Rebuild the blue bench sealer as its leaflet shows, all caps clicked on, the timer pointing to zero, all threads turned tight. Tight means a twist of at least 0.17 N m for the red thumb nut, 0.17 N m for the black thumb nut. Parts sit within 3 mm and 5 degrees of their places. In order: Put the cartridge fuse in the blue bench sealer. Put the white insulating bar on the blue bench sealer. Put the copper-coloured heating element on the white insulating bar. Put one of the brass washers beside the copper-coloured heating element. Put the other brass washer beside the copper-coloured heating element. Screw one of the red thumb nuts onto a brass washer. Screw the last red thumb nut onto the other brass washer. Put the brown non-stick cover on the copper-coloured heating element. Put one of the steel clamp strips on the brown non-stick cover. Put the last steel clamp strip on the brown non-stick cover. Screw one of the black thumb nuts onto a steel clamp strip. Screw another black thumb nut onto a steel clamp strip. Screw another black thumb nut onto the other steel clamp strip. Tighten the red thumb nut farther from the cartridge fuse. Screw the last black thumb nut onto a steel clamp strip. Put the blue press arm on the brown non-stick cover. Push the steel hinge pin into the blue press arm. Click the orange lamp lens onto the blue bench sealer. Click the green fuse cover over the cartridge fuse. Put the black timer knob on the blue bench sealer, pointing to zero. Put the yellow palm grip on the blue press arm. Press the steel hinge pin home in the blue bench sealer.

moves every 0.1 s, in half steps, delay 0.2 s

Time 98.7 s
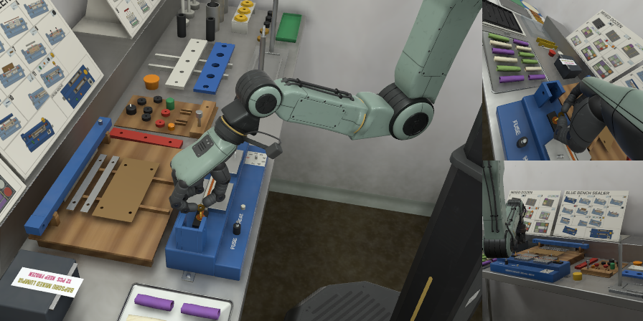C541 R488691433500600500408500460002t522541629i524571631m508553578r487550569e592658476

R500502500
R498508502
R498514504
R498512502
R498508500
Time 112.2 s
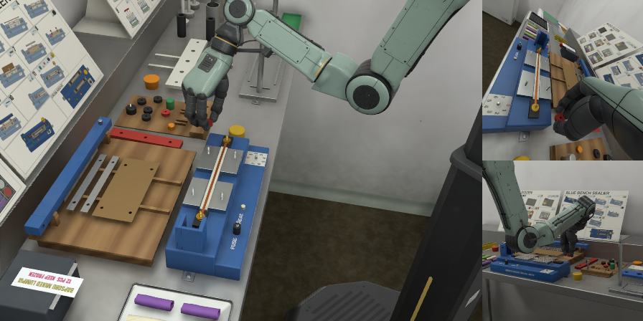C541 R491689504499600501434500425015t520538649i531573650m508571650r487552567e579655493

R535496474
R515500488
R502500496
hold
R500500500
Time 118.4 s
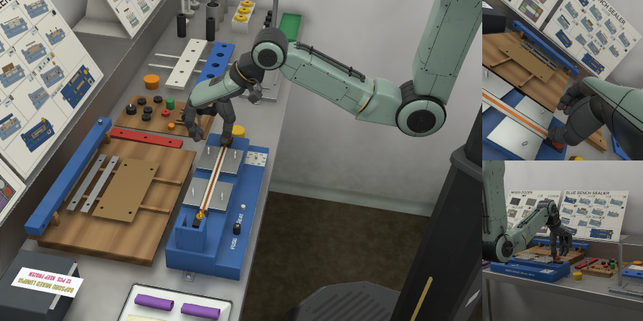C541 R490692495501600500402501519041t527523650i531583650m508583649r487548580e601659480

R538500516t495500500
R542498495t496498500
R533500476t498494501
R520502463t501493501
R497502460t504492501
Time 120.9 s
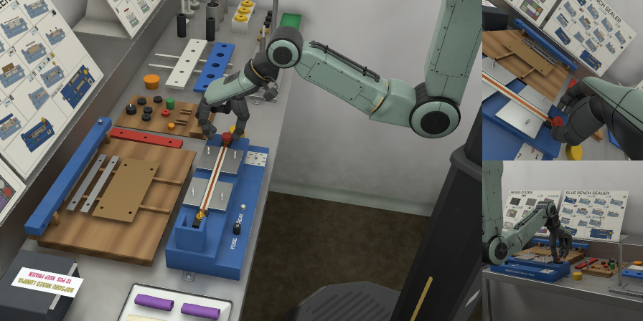C541 R498692496500600500402500519038t520526649i531583650m508583649r487548580e609659478

R457498493t501508499
R457500513t500511499
R468500534t498512499
R491500541t496506499
R516498538t498499500
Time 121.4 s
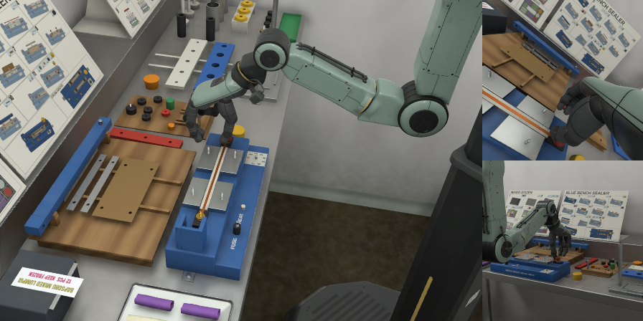C541 R490692494500600500402500520036t522528649i531583650m508583649r487548580e602659480

R533498522t500496501
R541500505
R537500486
R527502469t501495501
R510502461t504494501
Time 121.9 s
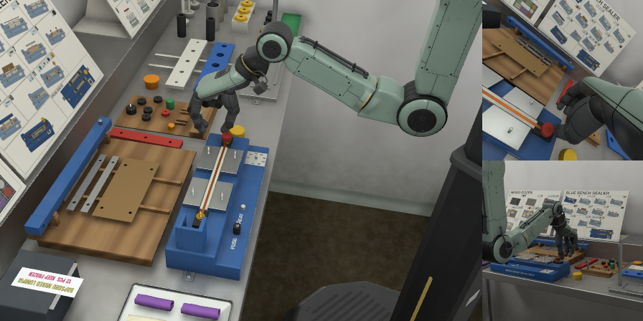C541 R494691502500600500402500519031t518533648i531583650m508583649r487548580e604659480

R489502459t508495501
R468500469t509500500
R454500489
R455500513t504507499
R467500532t500508499
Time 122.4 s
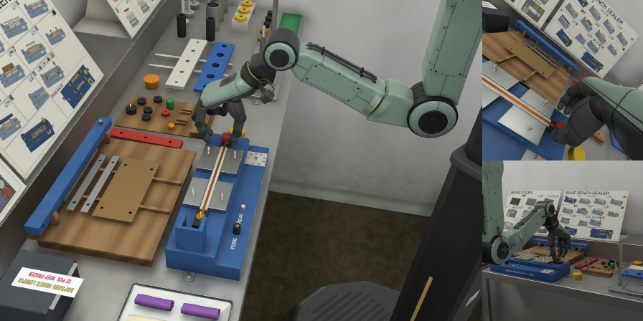C541 R495692493500600500402500519042t520522649i531583650m508583649r487548580e606659479

R490498539t497507499
R514500537t495503499
R531500523t496500500
R541500505t496497501
R539500488
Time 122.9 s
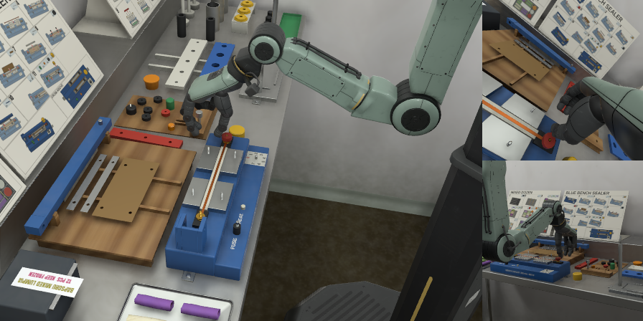C541 R490692500500600500402500519032t523532648i531583650m508583649r487548580e601659480

R531502470t500492502
R514502460t502491502
R493502458t506490502
R476504467t510493502
R463504478t514497501
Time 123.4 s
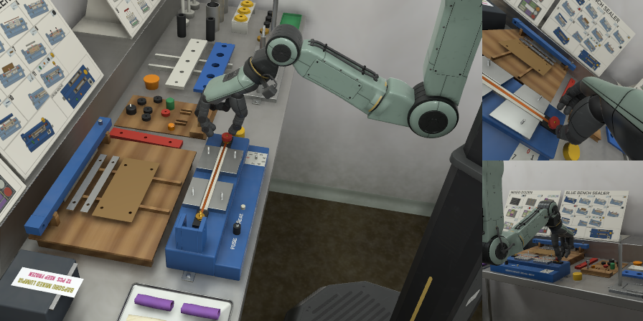C541 R498691498500600500402500519031t512533648i531583650m508583649r487548580e609659479

R460502499t511505500
R464500518t506508499
R477500531t501508499
R494498535t497507499
R512500533
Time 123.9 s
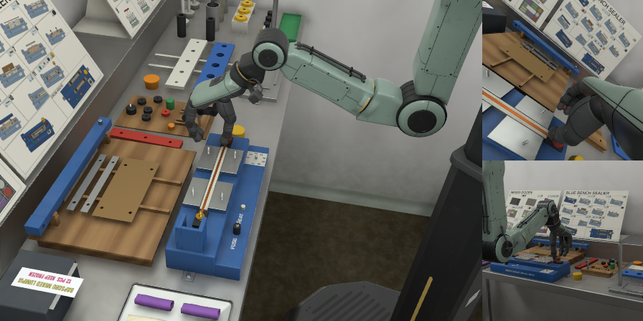C541 R490692495501600500402501519041t526523650i531583650m508583649r487548580e601659480

R527500523t493501500
R535500510t494499500
R540502495t493494501
R536502484t491487502
R531500472t490478504
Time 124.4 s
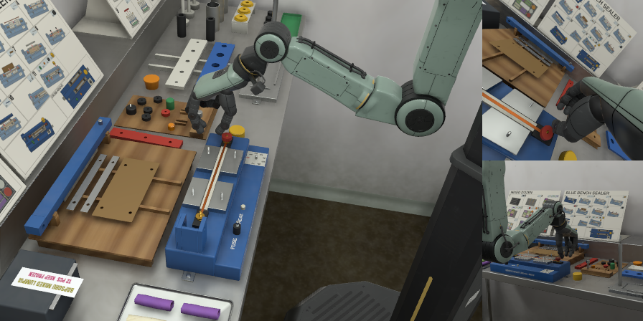C541 R493692501500600500402500520023t525541646i531583650m508583649r487548580e603659480

R520498465t492470506
R508496463t496463507
R496496466t499458507
R485498474t505455507
R480498484t510455506
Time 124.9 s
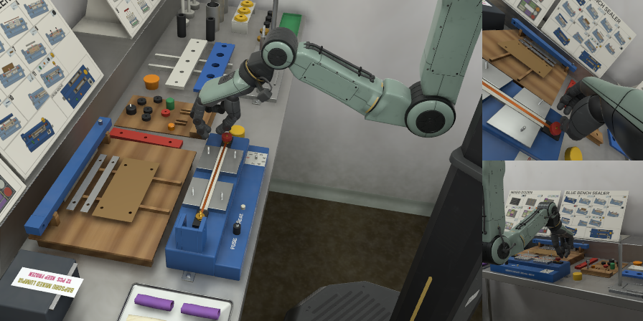C541 R494692497499600501402499520013t510551642i531583650m508583649r487548580e608659479

R484500500t515458504
R493500513t520463503
R506502521t522469501
R523504522t521474501
R536504516t517476500
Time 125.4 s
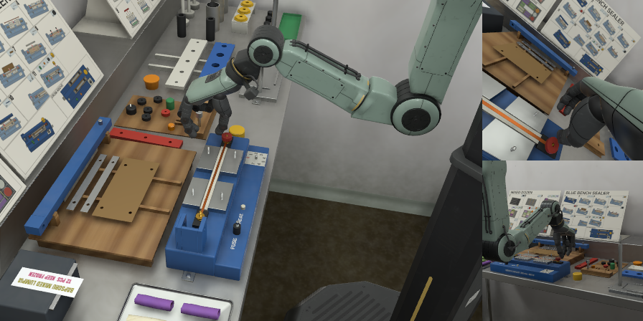C541 R488691497499600501402499518038t507526647i531583650m508583649r487548580e600659480

R539504508t512476500
Rt506474500
Rt504470501
R519504492t502468501
Rt501467501
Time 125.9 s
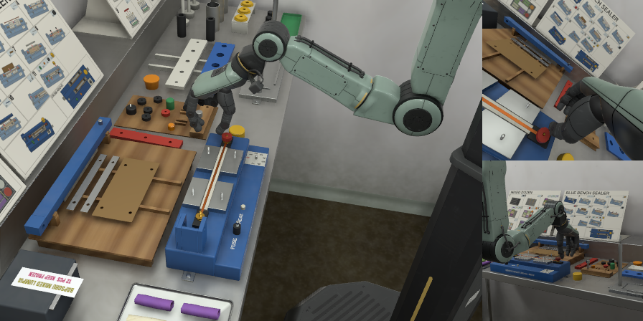C541 R490691503499600500402499520033t529532648i531583650m508583649r487548580e602659480

R527504489t492489502i500499500m500499500
R542504483t491495501
R547504474t492500500i500496499m500497499r500500498
R537502468t493486503i500499500m500499500r500501500
R531498468t496476505r500500501
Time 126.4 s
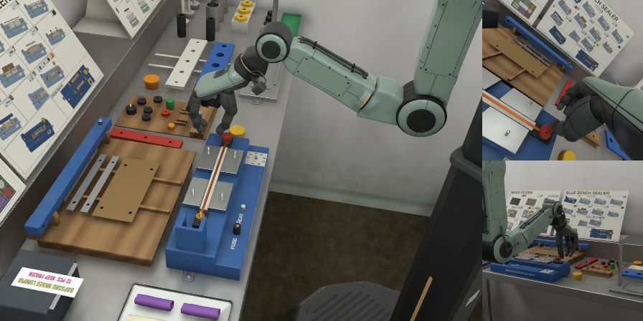C541 R493691502499600500402499520021t526543646i531583650m508582649r487548580e605659479

R532494476t500469508m500501501r500500501
R532492482498484498500t501464508
R522502483498462496500t503464506
R505506491500446498500t506485502
R494502501500438500500t504505500
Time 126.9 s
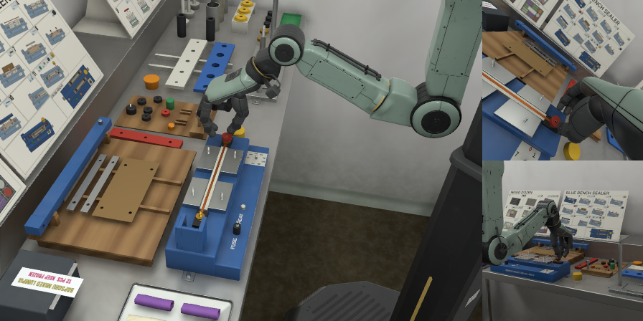C541 R499691497499600500402499518022t512541646i531582650m508582650r487548580e611659478

R494502505498436500500t503513499
R500498502498432500500t500512499
R504496498500426500500t500506499
R502498498500422498500
R498500498500420498500
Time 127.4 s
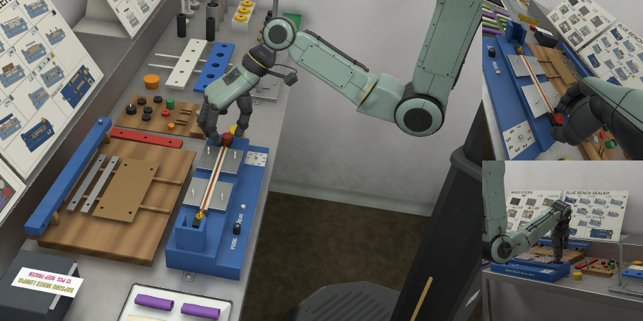C541 R500692496500600500409500458035t519528649i531582650m508582650r487548580e602659480

R496500500500434498500
R498502502498466498500
R502502500
hold
hold
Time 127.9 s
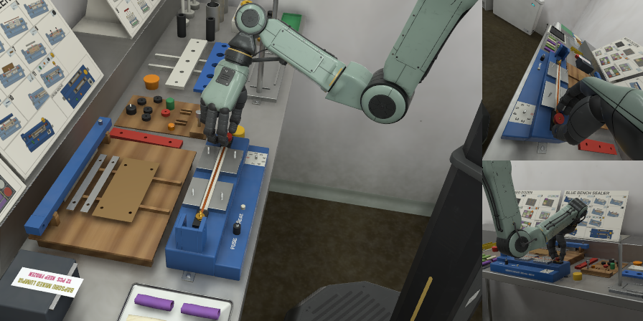C541 R500692496500600500449500414033t520530648i531582650m508582650r487548580e587657488

hold
hold
R498500500
Ri500499500m500498500
Rt500504500i500495500m500495500
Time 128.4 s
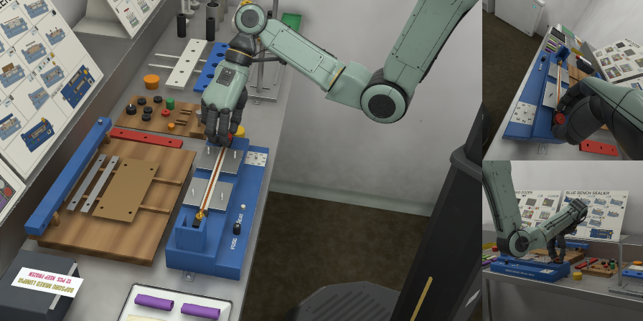C541 R501692496500600500449500414033t520530648i531582650m508582650r487548580e587657488

Rm500495500
Rt500504500i500495500m500495500
Rt500504500i500495500m500495500
Rt500504500i500495500m500495500
Rt500504500i500495500m500495500
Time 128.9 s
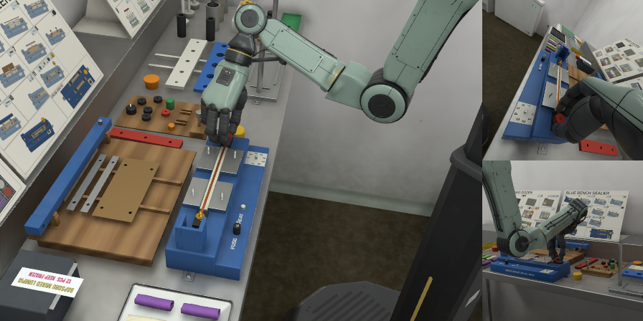C541 R501692495500600500448500414024t520534648i531577650m508577650r487548580e586657488

Rt500499500i500494500m500495500
Rt500505499i499497499m500498499
Rt501516495i498493497m499493496r500500497
Rt503527491i498489495m499489494r500500496
Rt503523492i499490496m499491495
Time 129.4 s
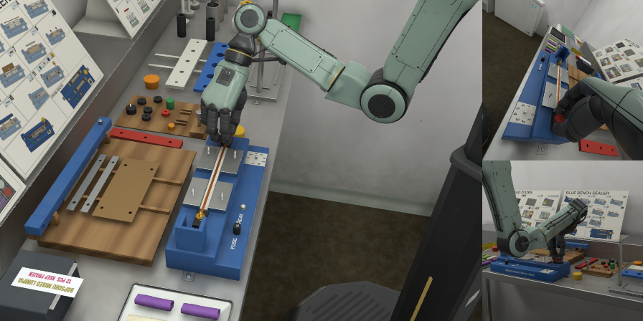C541 R501692495500600500449500414017t519535649i531571650m508572650r487548580e586657488

R500500500500504500500t503521494i499491497m500491496r500500497
R500500500500534500500t503523492i498490496m500490495r500500497
R500498500502568500500t504526491i497489496m500488495r500500497
R500498500502580500500t505527490i497488495r500501497
R498500500500580502500m499487494r500501497
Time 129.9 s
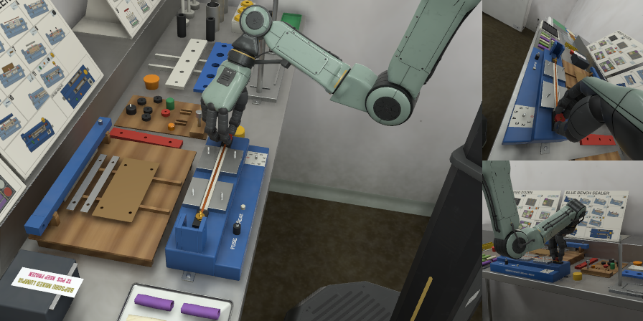C541 R501692496501600499434500425014t518538648i531570649m508572649r487549574e589657487

R498500502500574502500t508527490m499486493r500501497
R498500502500568502500
R496500502502564502500t510527491r500501497
R498498502502562502500
R498500504500560502500
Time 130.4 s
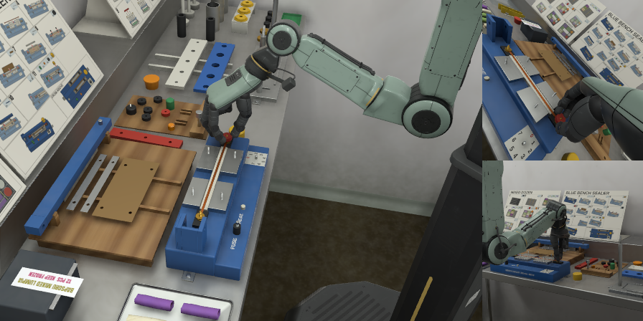C541 R501692495500600499401500486014t514538648i531570649m509573650r487550570e606659479

R498500504500560500500t512527490i498490496m498484492r500501499
R498500504500560500500
R498500504502558500500
R498500504502558500500t513526491m499486494
R498500504500564500500
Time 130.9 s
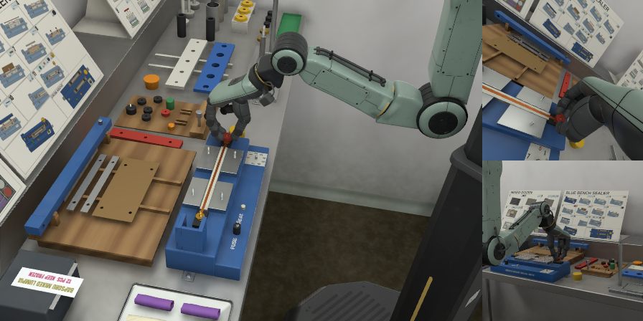C541 R501692495500600500409500541012t515539647i532569649m508572649r487551567e612659478

R499500506500568498500t515526491
R501500506500572498500
R501502506500578498500
R501502506500576498500t516527490i497491497m498484493
R503504506502548498500
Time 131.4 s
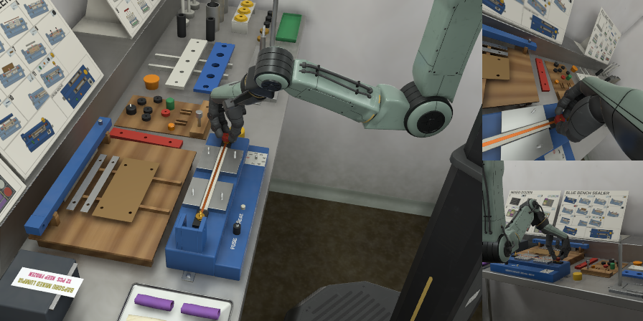C541 R500692495499600500443500582012t514539648i532568648m509572650r487551567e604659480

Rt518526490i497493498
Rt507519494i499496499m500492496r500500501
hold
hold
Rt503507497i500503500m500498497r500499503
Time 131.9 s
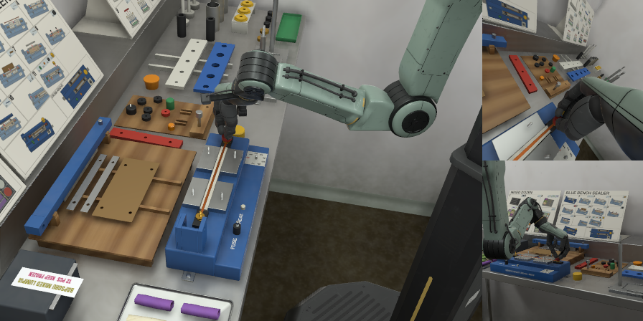C541 R500690496498600501476499597002t518545646i530564647m507569649r487551568e594658478

Rt502494501i501512502m501507500r500497508
Rt501486502i500513502m501512501r500498507
Rt501484503i501516502m501513502r500499507
Rt501482503i500509501m500507501r500500505
Rt502481504
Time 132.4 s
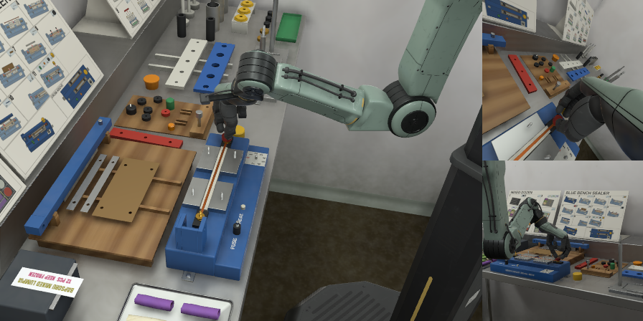C541 R500691497498600501476499597014t518543646i530575649m508577649r487549575e594658478

Rt502480504
Rt503480504
Rt502483503
Rt500503500
R502500500t499509499
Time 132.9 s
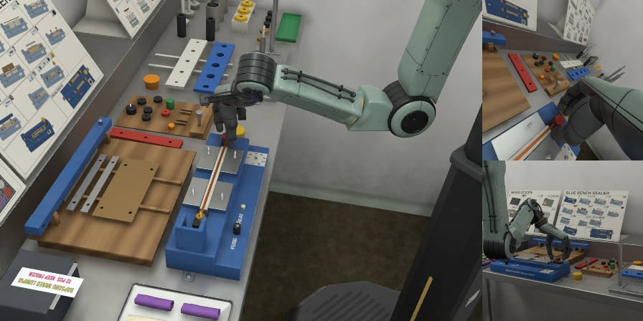C541 R500692496499600501476499597041t521522650i531582650m508582650r487549579e594658478

Rt499510499
hold
hold
R500498500
R500496500
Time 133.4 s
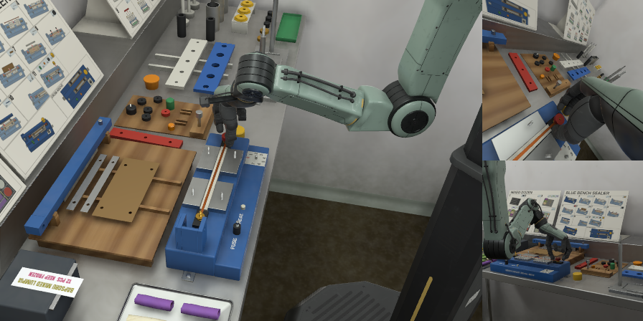C541 R501692496500600500476499597033t520530649i531582650m508582650r487549579e594658478

R500496500498478498500
R500498500498444498500
R500500500500426500500
R502500500500426502500
R502500500500430502500
